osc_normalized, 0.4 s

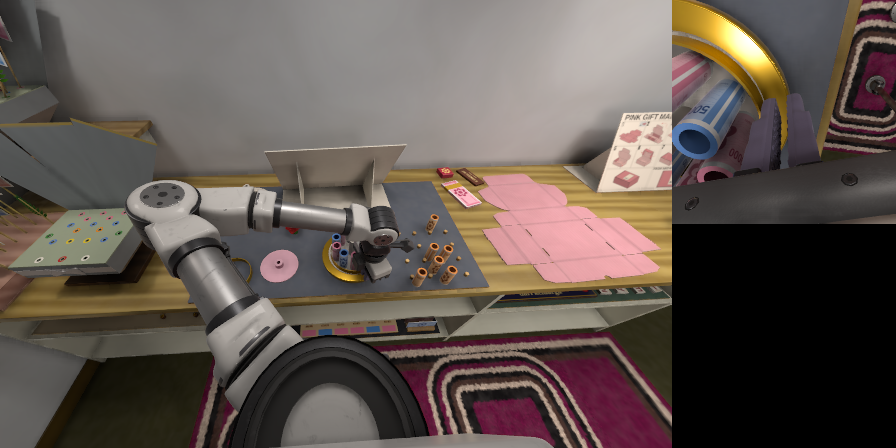R 560 -106 52, 8 2 -100, -94 -32 -8, 7. Base. Head -3 48. Camera 249 -4 614, 67 -4 -74, -5 -100 0

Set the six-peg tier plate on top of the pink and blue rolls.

[0.042, 0.011, -0.010, 0.001, 0.013, 0.000, 0.84, 0.000, 0.000, 0.000, 0.000, 0.000]
